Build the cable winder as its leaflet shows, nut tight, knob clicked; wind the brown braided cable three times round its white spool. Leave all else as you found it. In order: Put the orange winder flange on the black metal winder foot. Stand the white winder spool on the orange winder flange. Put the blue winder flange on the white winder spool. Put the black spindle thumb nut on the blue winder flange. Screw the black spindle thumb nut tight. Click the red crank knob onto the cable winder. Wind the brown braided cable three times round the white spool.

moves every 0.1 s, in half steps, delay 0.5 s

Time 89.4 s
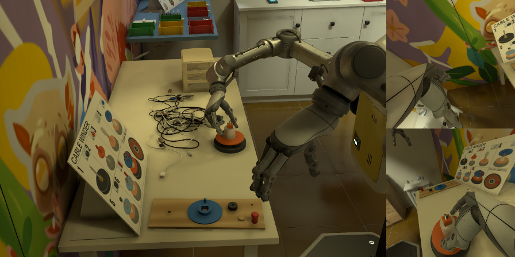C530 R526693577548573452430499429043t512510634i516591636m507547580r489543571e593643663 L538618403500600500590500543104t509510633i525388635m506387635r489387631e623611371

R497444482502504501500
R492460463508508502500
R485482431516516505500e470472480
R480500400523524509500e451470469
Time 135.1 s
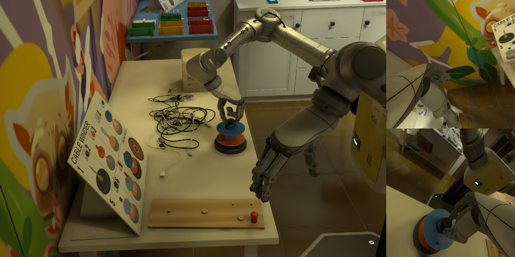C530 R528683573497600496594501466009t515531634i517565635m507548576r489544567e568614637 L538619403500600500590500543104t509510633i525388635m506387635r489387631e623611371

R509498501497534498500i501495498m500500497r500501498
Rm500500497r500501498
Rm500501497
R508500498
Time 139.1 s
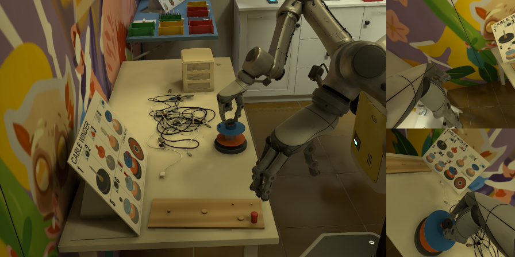C530 R527683575500600500404500472014t515528634i516568636m507549567r488546560e599592646 L538618403500600500590500543104t509510633i525388635m506387635r489387631e623611371

Rt500498500m500500506r501499506
Rt500501501m500500507r501499506
Rm500500506r501499506
R503498499500484500500m500499504e504510509
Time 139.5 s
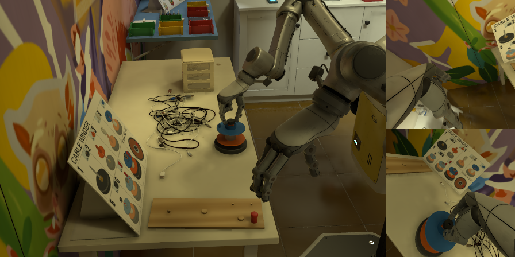C530 R527683574500600500404500472017t515526634i516571635m507549567r488546560e599592646 L538618403500600500590500543104t509510633i525388635m506387635r489387631e623611371

R505500496500452500500t500501500m500500502e509528524
R506502497500432500500m500500501r500500501e510526522
R504500500498430499500e504504505
R502496501500436500500e495492493
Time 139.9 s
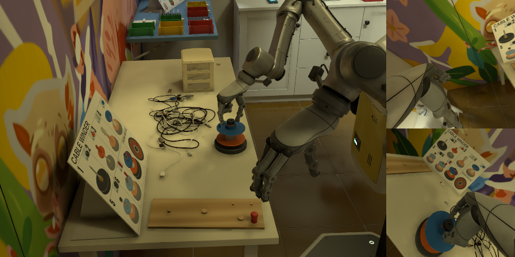C530 R527683574500600500404500472023t514523634i516577636m507548575r489544566e599592646 L538618403500600500590500543104t509510633i525388635m506387635r489387631e623611371

R500496500499438502500e485508498
R503500499500436500500e474538513
R504500500500432500500e466558519
R503500502500424500500
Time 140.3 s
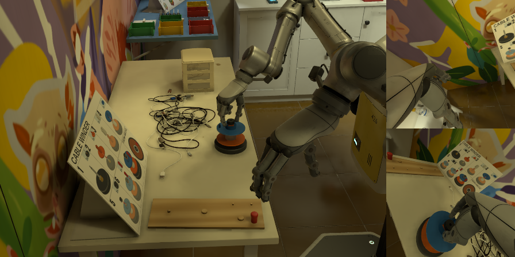C530 R528683574501600500420501440021t514525634i516577636m507547579r490543571e601596650 L538618403500600500590500543104t509510633i525388635m506387635r489387631e623611371

R504500500499414497500
R505498499499408497500
R504498498499406497500
R502500501501404498500e421522456
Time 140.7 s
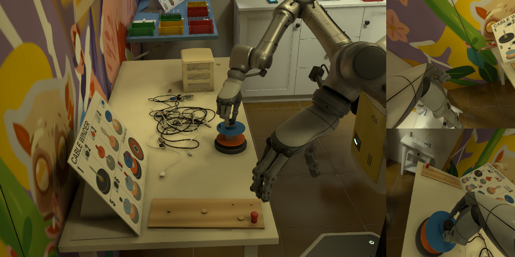C530 R527683574500600500455500411021t514525634i516577636m507547580r490543571e597602652 L538618403499600500590500543104t509510633i525388635m506387635r489387631e623611371

R502500501501406498500
R502500501501406498500e426514445
R502500504503406499500
R502500504504406500500e437510442
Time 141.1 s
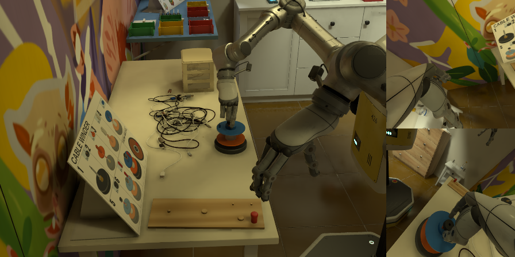C530 R528683574499600500516500401021t514525634i516577636m507547580r490543571e585610649 L538619403499600500590500543104t509510633i525388635m506387635r489387631e623611371

R502502504504406500500
R501500503504406500500e451498441
R500500504504406500500
R500498504504412500500e468500456
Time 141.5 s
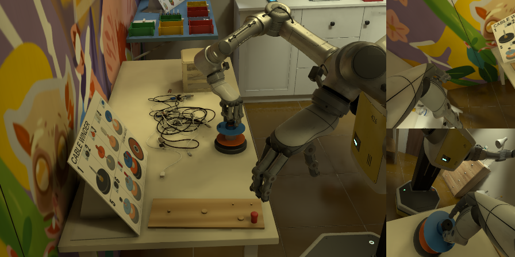C530 R528683573500600498576499435021t514525634i516577636m507547580r490543571e570613639 L538618403499600500590500543104t509510633i525388635m506387635r489387631e623611371

R500500504504422500500
R500500504503446502500
R501500503502474501500
hold
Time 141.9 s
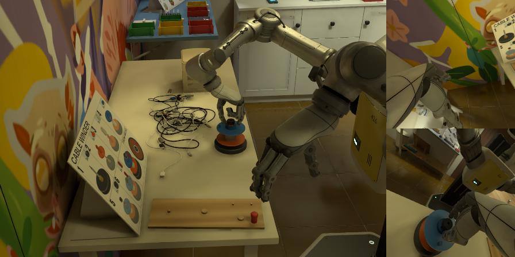C530 R528683574500600498599500489021t514525634i516577636m507547580r490543571e563614631 L538619403500600500590500543104t509510633i525388635m506387635r489387631e623611371

hold
hold
hold
hold
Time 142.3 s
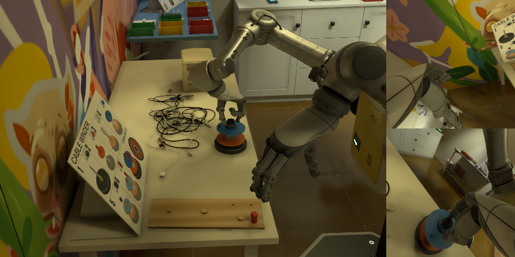C530 R528683574500600499590500544021t514525634i516577636m507547580r490543571e558614625 L538619403500600500590500543104t509510633i525388635m506387635r489387631e623611371

hold
hold
R502500504
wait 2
Rt500501500i500499500
R504500505t501504500i500496500
R508500507t501508500i500492500
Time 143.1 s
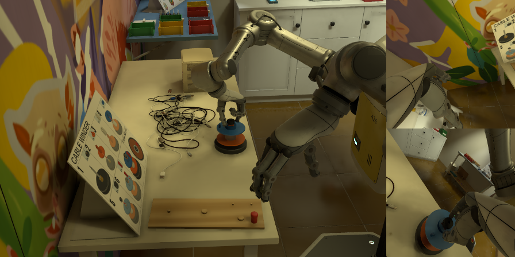C530 R528683574501600500589500545021t514525634i516577636m507547580r490543571e558614624 L538619403500600500590500543104t509510633i525388635m506387635r489387631e623611371

R507498504t502510500i500490500
Ri500489500e500494496
Rt500503499i500498499
Rt501507498i501496498m500500499r500500498
R503500502t501512496i502492496m500500496r500500497
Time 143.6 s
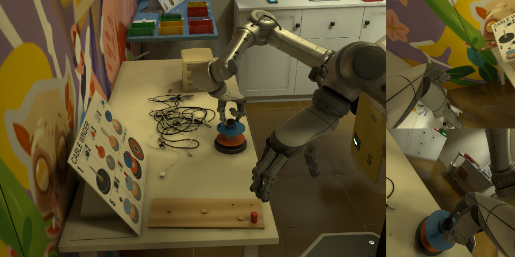C530 R528683575500600500589500545016t515528634i517573636m507547580r490543571e559614625 L538619403500600500590500543104t509510633i525388635m506387635r489387631e623611371

Rt501513496
Rt501514496i501491497r500500497
Rt501514497m500500497r500500497
Rt501513497m500500497r500500497
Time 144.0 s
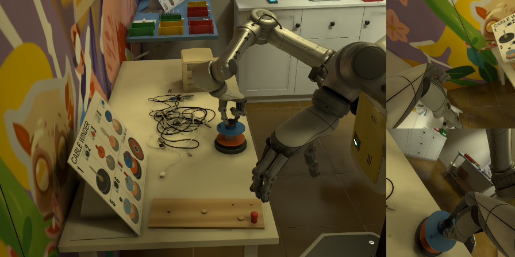C530 R528683575500600500589500545012t515529635i517568635m507547580r490543571e559613625 L538619403500600500590500543104t509510633i525388635m506387635r489387631e623611371

Rt501513497i501491498m500500497r500500497
Rt501513497m500500497r500501497
hold
R503498502500504500500t501513497m500500497r500501497
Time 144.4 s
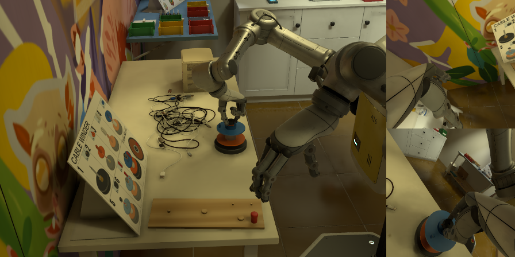C530 R528683575500600500589500545011t515530634i517567635m507547575r490543567e559613625 L538619403500600500590500543104t509510633i525388635m506387635r489387631e623611371

R503498502500522500500
R503498502500546500500t501514497m500500497r499501498
R503498502500570500500e514498520
R503498502500590500500
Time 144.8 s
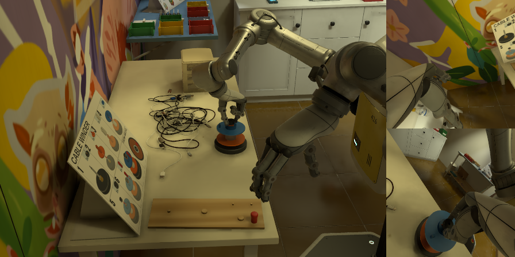C530 R528683575500600500589500545011t515530634i517566635m507548572r490544563e559613625 L538619403500600500590500543104t509510633i525388635m506387635r489387631e623611371

R505498503500598500500t502514497m500501499r500501499e534494541
R505498503500600500500
R505498503498602499500e553490552
R504498505497602501500
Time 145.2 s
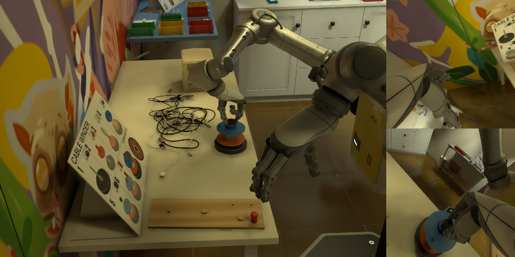C530 R528683574500600500599500516011t515529635i517566635m507548568r489545561e560613627 L538619403500600500590500543104t509510633i525388635m506387635r489387631e623611371

R505498503497600501500
R505498503498600499500e570486550
R505498503498600499500
R505498503499600502500
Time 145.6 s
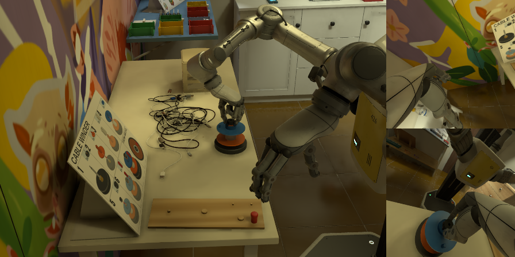C530 R528683574500600501585500447012t515529635i517565635m507548567r489546560e569611637 L538619403500600500590500543104t509510633i525388635m506387635r489387631e623611371

R505500503499600502500e576476533
R505500503499598502500
R506498501499588502500
R504498500499576502500t501510497e540470503
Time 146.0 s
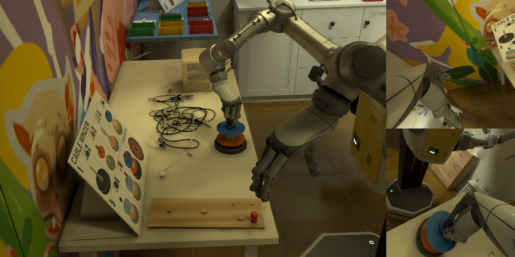C530 R528683574501600501528501404011t515530635i517566635m507548567r489546560e584608647 L538619403500600500590500543104t509510633i525388635m506387635r489387631e623611371

R505500499497570501500e528492507
R507500500499570502500e517522519
R505498499499572502500t501510497
R504498498498568503500t500509498e492500498
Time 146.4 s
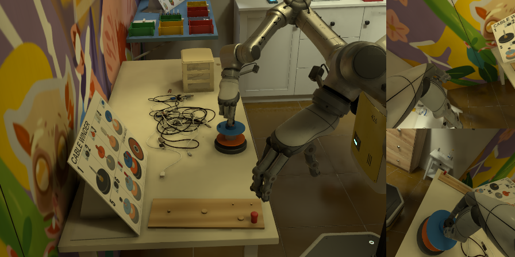C530 R528683574501600501460501409010t516532634i516569636m507548567r489546560e598603652 L538618403500600500590500543104t509510633i525388635m506387635r489387631e623611371

R504500498499556502500t500508498e488442461
R503498499500544500500t500509498e486414441
R503498499501528498500t500509497i502487496e490440454
R503498499t500509497
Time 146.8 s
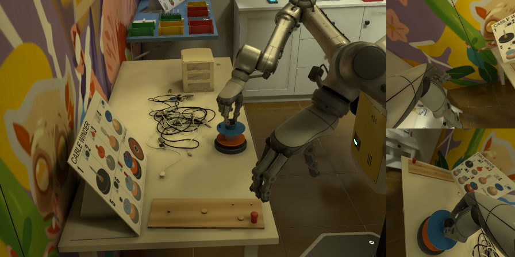C530 R528683574501600501420501441010t516533634i516570636m507548567r489546560e601604655 L538618403500600500590500543104t509510633i525388635m506387635r489387631e623611371

Rt500509497
Rt500509498i502488497
Rt500510498
Rt500510498
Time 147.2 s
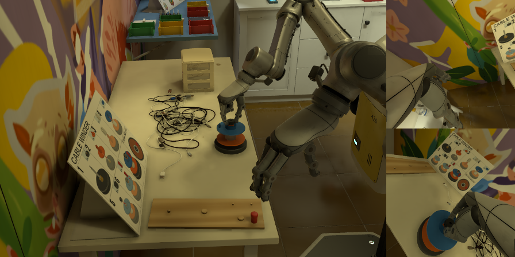C530 R528683574501600500405501470010t516533634i516569636m507548567r489546560e600592647 L538619403500600500590500543104t509510633i525388635m506387635r489387631e623611371

Rt500509497
Rt500509497
Rt500509497
Rt500509498
R502498501t499509498
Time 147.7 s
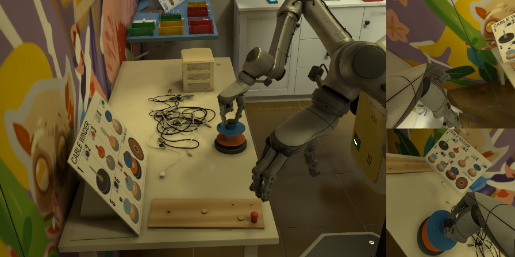C530 R528683574501600500404501470010t516532634i517569636m507548567r489546560e600592646 L538618403500600500590500543104t509510633i525388635m506387635r489387631e623611371

Rt499509498
Rt499510497i502487496
Rt499510497
Rt499510497
Rt500510498i502488497
Rt499510498
Rt499510498
Rt499510497
Rt500506498i501492498
Rt500501500i500499500
Rt500499500i500501500
hold
Rt500499500i500501500
Rt500499500
Rt499496500i500504500
Rt499494500i500507499m500499505r500498505
Rm500498508r500497507
Ri500503500m499499509r500498508
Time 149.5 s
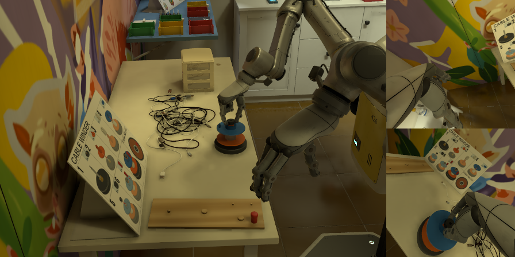C530 R528683574501600500404501470013t515530634i517571636m507548567r489546560e600592646 L538618403500600500590500543104t509510633i525388635m506387635r489387631e623611371

Rm499500507r500499506
Rm499500505r500500504
Rr500500503
Rm500500502
R502498501499492502500e502510508
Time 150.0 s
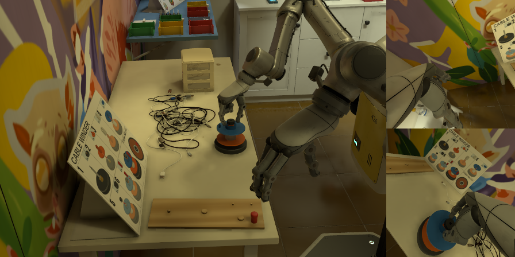C530 R528683574501600500404501470021t514525634i517578635m507547575r489543566e599592646 L538618403500600500590500543104t509510633i525388635m506387635r489387631e623611371

R506498501499468502500e511528525
R508500502499444502500e515534530
R505500503499434502500e511524520
R503498502500434500500e499514509
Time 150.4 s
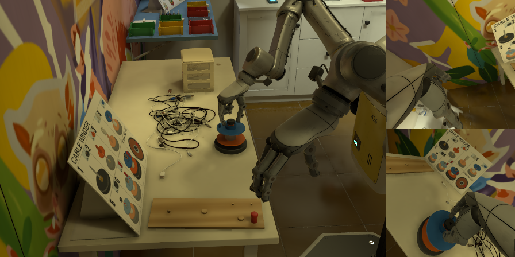C530 R528683574501600500404501470021t514524634i517578636m506546580r489543571e599592646 L538618403500600500590500543104t509510633i525388635m506387635r489387631e623611371

R502498501500434500500e487518506
R503498499500434500500e478534510
R504500500500436500500
R505498499500440500500
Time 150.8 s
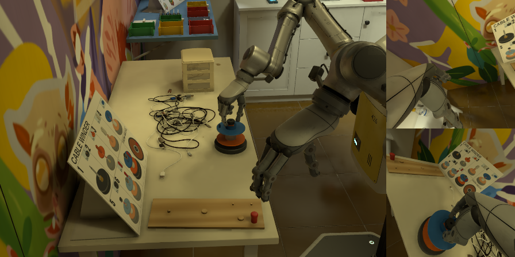C530 R529683574501600500420500440022t514524634i517578636m507547580r489543571e602597651 L538618403500600500590500543104t509510633i525388635m506387635r489387631e623611371

R505498499500460500500
hold
R503500502501496498500
R503498499
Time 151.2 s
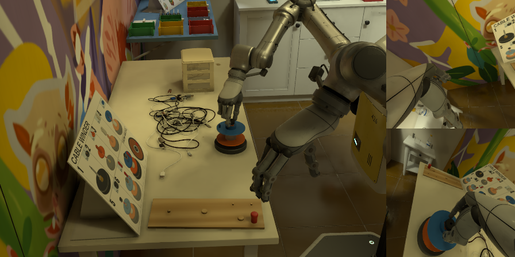C530 R529683574500600500456500410022t514524634i517577636m507547580r489543571e599603653 L538619403500600500590500543104t509510633i525388635m506387635r489387631e623611371

Rt500501500i499499500
Rt501505500i500495500
Rt501508500i499492500
Rt502510500i501489500
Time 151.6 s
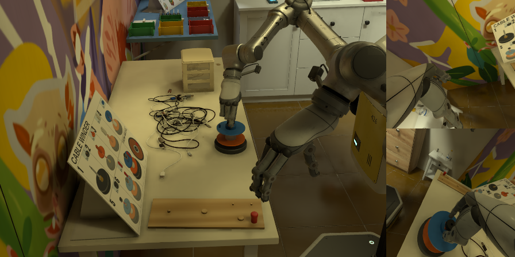C530 R529683574500600500473500404022t514524634i517577636m507547580r489543571e596605653 L538618403500600500590500543104t509510633i525388635m506387635r489387631e623611371

Rt502511500i501489500
Rt500499500i501493500
Rt501510497i501489497m500500499
R502500501t503524491i504476490m500500497r500500497
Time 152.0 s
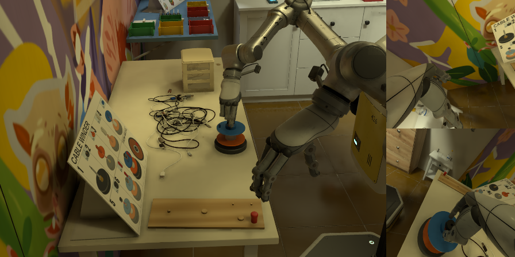C530 R529683574500600500474500404016t515528634i517574636m507547580r489543571e596605652 L538618403500600500590500543104t509510633i525388635m506387635r489387631e623611371

Rt504532487i505471486m500500496
Rt502522492i502481492r500500497
Rt502518494i501485494m500500497r500500497
Rt502522493i503480492m500500497r500500497
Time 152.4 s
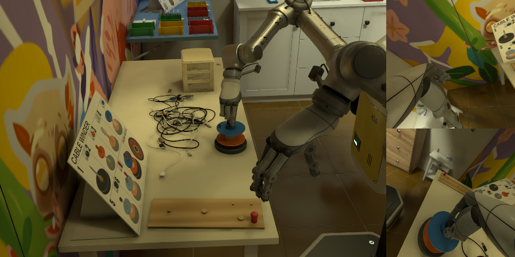C530 R529683574500600500474500404010t515531635i517567637m507547580r489543571e596605652 L538618403500600500590500543104t509510633i525388635m506387635r489387631e623611371

Rt503526491i505476490m500500497r500500497
Rt503529488i505472487m500500497r500501497
Rt504533486i503470485m500500497r500501497
R496496500499522502500t504532484i499477486m500500497r500501497
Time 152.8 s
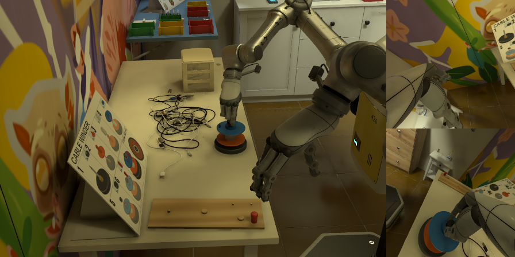C530 R529683574500600500474500404006t516534634i517565635m507547576r489544567e596605653 L538618403500600500590500543104t509510633i525388635m506387635r489387631e623611371

R492498502500552500500t503529486i503478487m500500497r500501497
R492498502502570501500t503529486m500501497
R494500503499572502500t498491503i497512505m500500510r500499510
R496500502499568502500t499498502i498511505
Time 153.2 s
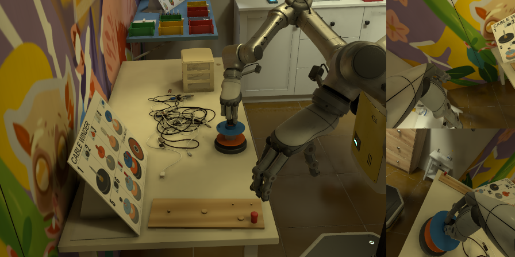C530 R530683574501600500474500404000t517542632i521552631m507547572r489544563e596605653 L538618404499600500590500543104t509510633i525388635m506387635r489387631e623611371

R495500504499560502500t501513496i500498499m500500507r500499507
R494502506498552503500t503528489i503484492m500500497r500501497
R495502509499546502500t503528487i503482490m500500496r500500497e492492493
R498502508499530502500t503526488i503484491m500500497r500500497e495476485
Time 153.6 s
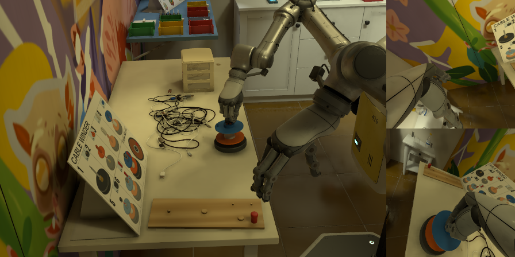C530 R529683574501600501435501424000t517542632i520551630m507547571r489545563e601602653 L539618403499600500590500543104t509510633i525388635m506387635r489387631e623611371

Rt503525489i503485492m500500497r500500497
Rt500497501i498509504m500500505r500499504
R501500503500500500500t501505499i499504502m500500504r500500504
Rt503514495i501495498m500500501r500500501
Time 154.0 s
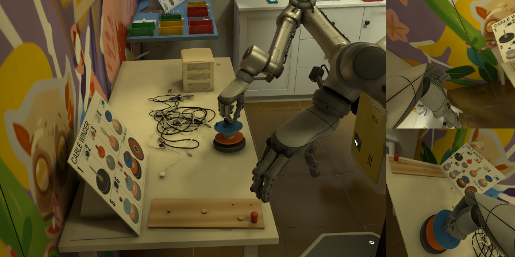C530 R529683573501600500411500454000t517542633i519552631m507547576r489544567e601603654 L538619403500600500590500543104t509510633i525388635m506387635r489387631e623611371

Rt504523491i502486493m500500497r500500497
Rt504521491r500500497
Rt504519491i502487493m500500497r500500497
Rt504518491i503489494m500500497r500501497
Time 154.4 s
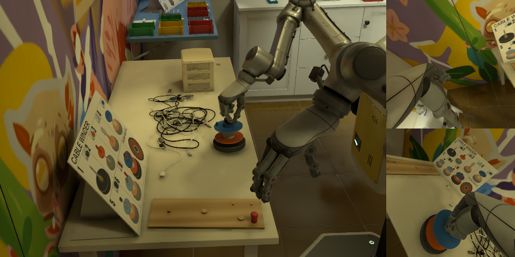C530 R529683573500600500409500458000t517541634i519554633m507547578r489543569e601601653 L538619403499600500590500543104t509510633i525388635m506387635r489387631e623611371

Rt499494501i499512504m500500505r500500505
Rt499497500i498509503m500500505r500500505
Rm500500502r500500503
Rt500503499i498503501r500501498
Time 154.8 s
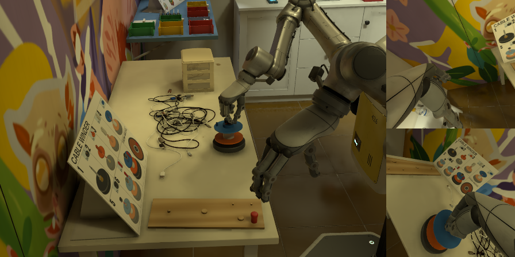C530 R529683573500600500409500458000t518544633i519554632m507547575r489544566e601601652 L538619403500600500590500543104t509510633i525388635m506387635r489387631e623611371

Rt502512496i500495497m500500497r500500497
Rt504520492i502486493m500500497r500500497
Rt504521491i502484492m500500497r500500497
Rt502511496i501493497m500500497r500501497
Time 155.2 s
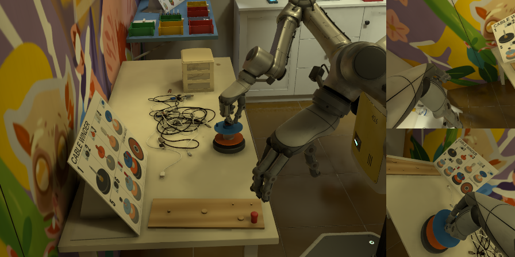C530 R529683573500600500409500458000t517541633i519556633m507547578r489544570e601601652 L538618403499600500590500543104t509510633i525388635m506387635r489387631e623611371

Rt500502499i498501500m500500497r500501497
Rt499496501i496508503m500500497r500501497
Rm500501497
R498500508m500501499r500501500
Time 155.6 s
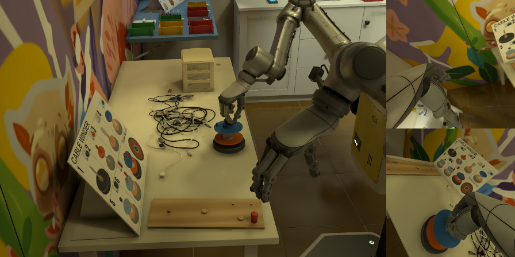C530 R529683573500600500409500458000t518545632i520555632m507547575r489544566e601601652 L538619403500600500590500543104t509510633i525388635m506387635r489387631e623611371

Rt501505498i500501500m500500502r500500502
Rt503516493i501491495m500500502
Rt505522490i502485491m500501500r500500499
Rt504517493i502488494m500500497r500501497
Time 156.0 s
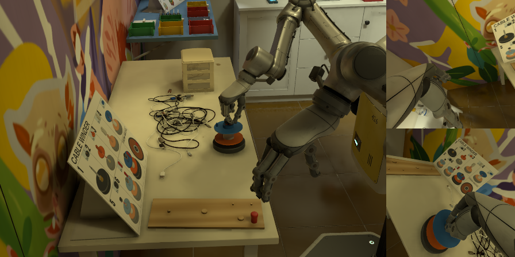C530 R529683573500600500409500458000t517541633i519556633m507547571r489545562e601601652 L538619403499600500590500543104t509510633i525388635m506387635r489387631e623611371

Rt501508498i500497499m500500497
Rt500498500i498505502m500500497r500501497
Rt499496502i496508503m500501497
R498502499t499493502i498509503m500500501r500499500e495476485
